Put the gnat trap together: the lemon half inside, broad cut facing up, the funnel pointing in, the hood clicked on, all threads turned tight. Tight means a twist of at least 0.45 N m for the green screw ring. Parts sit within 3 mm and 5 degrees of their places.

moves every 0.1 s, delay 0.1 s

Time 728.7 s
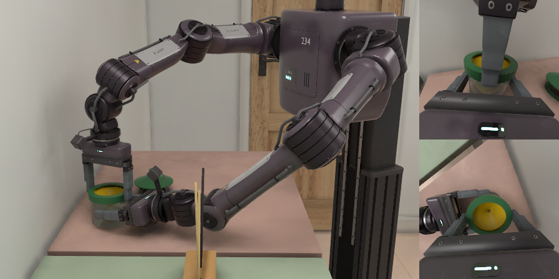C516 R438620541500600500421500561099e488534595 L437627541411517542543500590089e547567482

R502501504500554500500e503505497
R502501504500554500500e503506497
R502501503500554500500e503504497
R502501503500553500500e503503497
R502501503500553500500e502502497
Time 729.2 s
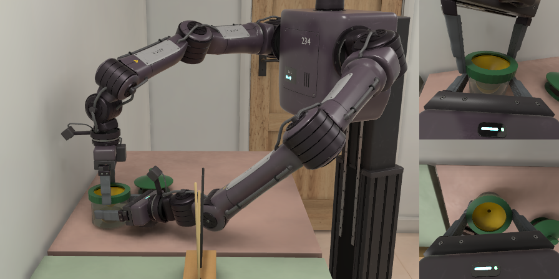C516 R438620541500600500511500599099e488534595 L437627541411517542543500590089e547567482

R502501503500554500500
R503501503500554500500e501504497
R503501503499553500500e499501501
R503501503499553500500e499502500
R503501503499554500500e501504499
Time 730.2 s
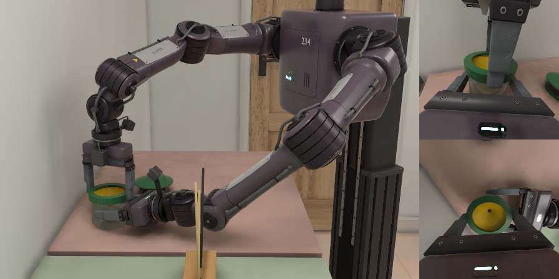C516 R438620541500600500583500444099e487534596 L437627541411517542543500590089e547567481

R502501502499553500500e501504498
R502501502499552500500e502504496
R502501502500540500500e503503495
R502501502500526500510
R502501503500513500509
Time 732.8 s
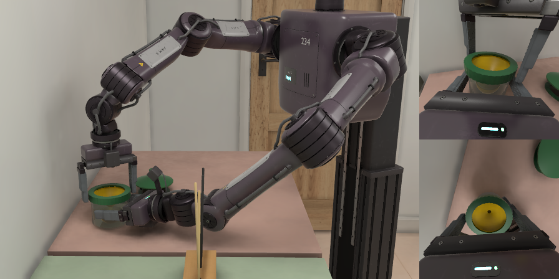C516 R438621541500600500577500564108e487529597 L437627541411517542543500590089e547566482

R502500502500450500500e501506496
R501499501499450500500e502505496
R501499501500449500500e501503495
R501500502500449501500e502503496
R503500502500449500500e502505495
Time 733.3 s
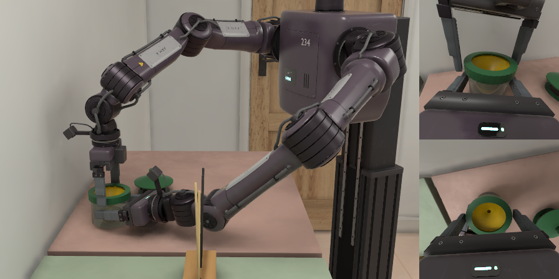C516 R438621541500600500490500599108e487529597 L437627541411517542543500590089e547566482

R502499502500449500500e502505495
R502500502500449500500e502505495
R502499502500449500500e502503496
R502499502500452500500e501503496
R502499502500462500500
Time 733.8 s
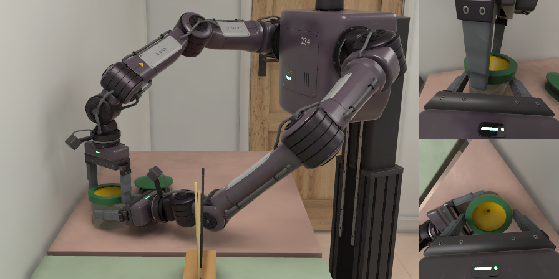C516 R438621541500600500413500549108e487529596 L437627541411517542543500590089e547566482

R502499502500475500500e501503496
R502499502499488500500
hold
R501499502500500500500
R501499502500500500486
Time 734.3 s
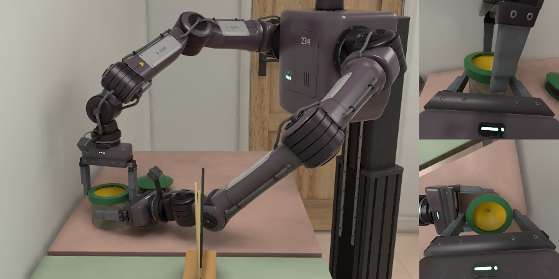C516 R438621541500600500404500528108e487529597 L437627541411517542543500590089e547566482

hold
hold
hold
hold
R502499502500500500491
R502499502500503500500
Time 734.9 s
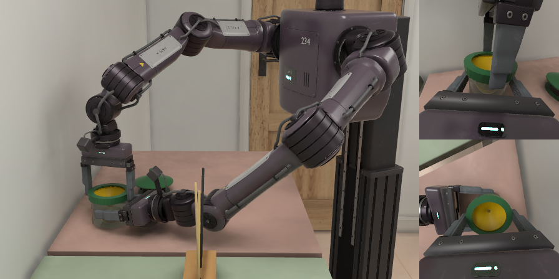C516 R438621541500600500404500527099e487529596 L437627541411517542543500590089e547566482

R502499502500514500500
R501499502500527500500
R501499503500539500500
R501499503500547500500
R501500503500550500500
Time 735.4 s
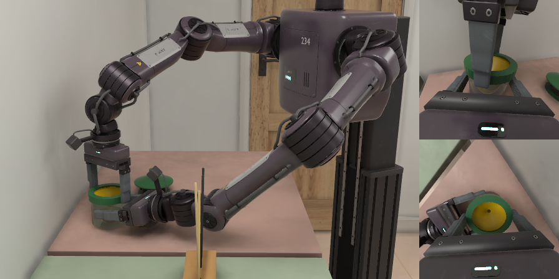C516 R438621541500600500433500574099e488533596 L437627541411517542543499590089e547566482

R502500503500551500500e504508495 L501499502
R502500504500551500500
R502500504500551500500e502504498
R502500504500551500500e501502498
R502500504500551500500e502502498
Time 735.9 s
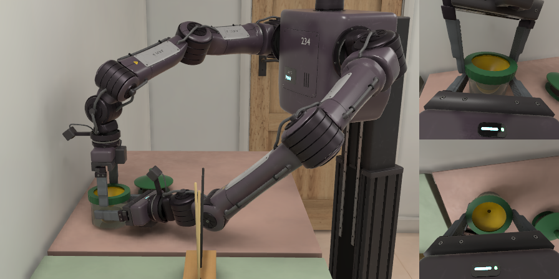C516 R438621541500600500523500597099e487534596 L437627541411517542543500591089e547566482

R502500504500550500500e502503497
R502500504500550500500e502504497
R502500504500551500500e502504497
R503500504500551500500e502504498
R503500504500551500500e501503497
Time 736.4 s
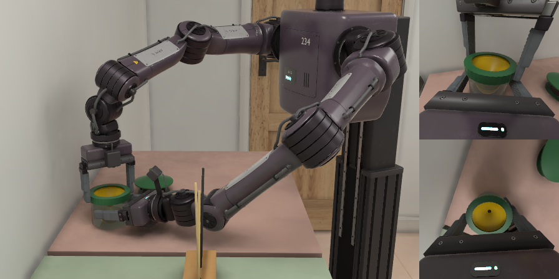C516 R438621541500600500593500536099e487534596 L437627541411517542543500590089e547566482

R503500504500551500500e503504497
R503500503500550500500e502503496
R503500503500550500500
R503500503499550500500e501504498
R503500503499551500500e500501499
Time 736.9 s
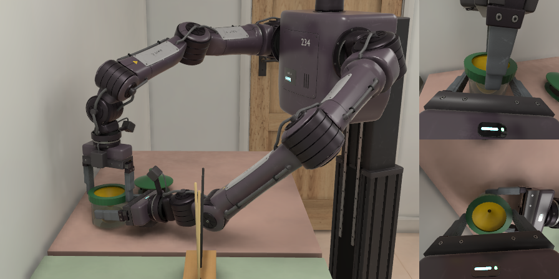C516 R438621541500600500583500444099e487535597 L437627542411517542543500590089e547566482

R503500502500551500500e503501495
R503500502500549500500
R502500502500539500500
R502499502499529500500
R502499502499521500500
